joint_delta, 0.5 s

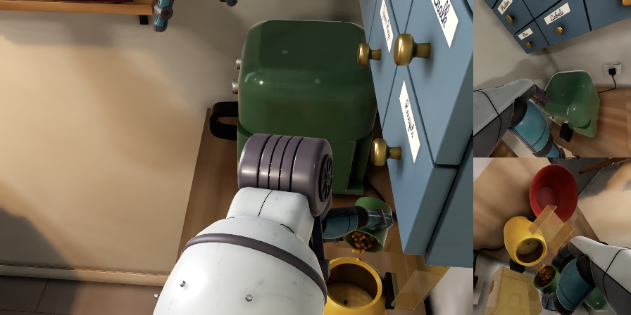R joints 133 87 -98 118 -94 66 77, 657 -502 291, 83 -32 -46, -15 66 -74, 49, tips 21 24 153, 29 95 154, 5 91 154. L joints 139 23 -88 100 -99 90 -103, 689 -82 451, 0 0 -100, -100 0 0, 119, tips 21 13 152, 30 -130 154, 6 -130 154. Torso joints 488. Camera 217 -758 879, 46 56 -69, 77 -64 -1

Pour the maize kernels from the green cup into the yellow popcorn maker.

R493527502504525450488485t504540488i500474494m501485496 L500500500501500500500500
